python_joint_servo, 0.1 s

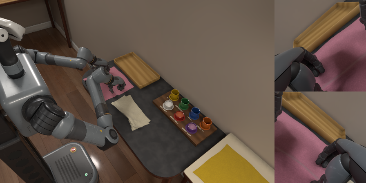R joints 36 25 -59 113 10 -92 72, 515 20 16, 0 1 -100, 100 1 0, 39, tips 17 14 123, 25 67 125, 6 70 124, -13 40 66. L joints 13 54 -34 128 21 -76 56, 516 198 16, 1 0 -100, -100 0 -1, 44, tips 16 -8 124, 25 -68 124, 6 -69 124, -13 -40 67. Torso joints 597. Base. Camera 78 -755 965, 42 53 -74, 82 -58 4
right.servo_j([0.637, 0.438, -1.026, 1.967, 0.166, -1.614, 1.249])
right.gripper.move(0.039)
right.move_thumb(0.017, 0.014, 0.123)
right.move_index(0.025, 0.067, 0.125)
right.move_middle(0.006, 0.070, 0.124)
right.move_ring(-0.013, 0.040, 0.066)
left.servo_j([0.230, 0.940, -0.601, 2.240, 0.371, -1.331, 0.974])
left.gripper.move(0.044)
left.move_thumb(0.016, -0.008, 0.124)
left.move_index(0.025, -0.068, 0.124)
left.move_middle(0.006, -0.069, 0.124)
left.move_ring(-0.013, -0.040, 0.067)
torso.move(0.597)
base.move(0.000, 0.000, 0.000)

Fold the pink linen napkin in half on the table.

right.servo_j([0.640, 0.435, -1.023, 1.949, 0.177, -1.608, 1.243])
right.gripper.move(0.034)
right.move_thumb(0.017, 0.014, 0.124)
right.move_index(0.025, 0.062, 0.125)
right.move_middle(0.006, 0.066, 0.124)
right.move_ring(-0.013, 0.041, 0.066)
left.servo_j([0.238, 0.934, -0.605, 2.219, 0.374, -1.326, 0.969])
left.gripper.move(0.027)
left.move_thumb(0.017, -0.011, 0.124)
left.move_index(0.025, -0.064, 0.124)
left.move_middle(0.006, -0.064, 0.124)
